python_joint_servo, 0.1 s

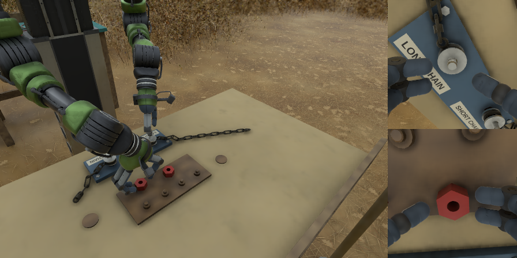R joints -13 10 73 40 -77 96, 511 -54 881, 0 0 -100, 0 -100 0, 43, tips 0 -31 130, 12 30 131, -12 30 130. L joints -25 -20 112 10 -51 165, 377 68 934, 3 -3 -100, 81 -59 4, 38, tips 0 28 129, 12 -27 130, -12 -27 131. Torso joints 801. Base. Camera 932 -235 1411, -59 53 -60, 65 76 3
right.servo_j([-0.222, 0.179, 1.280, 0.698, -1.340, 1.670])
right.gripper.move(0.043)
right.move_thumb(0.000, -0.031, 0.130)
right.move_index(0.012, 0.030, 0.131)
right.move_middle(-0.012, 0.030, 0.130)
left.servo_j([-0.429, -0.343, 1.960, 0.177, -0.893, 2.880])
left.gripper.move(0.038)
left.move_thumb(0.000, 0.028, 0.129)
left.move_index(0.012, -0.027, 0.130)
left.move_middle(-0.012, -0.027, 0.131)
torso.move(0.801)
base.move(0.000, 0.000, 0.000)

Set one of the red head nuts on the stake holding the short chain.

right.servo_j([-0.222, 0.183, 1.253, 0.702, -1.321, 1.654])
right.gripper.move(0.033)
right.move_thumb(0.000, -0.026, 0.130)
right.move_index(0.012, 0.025, 0.131)
right.move_middle(-0.012, 0.025, 0.130)
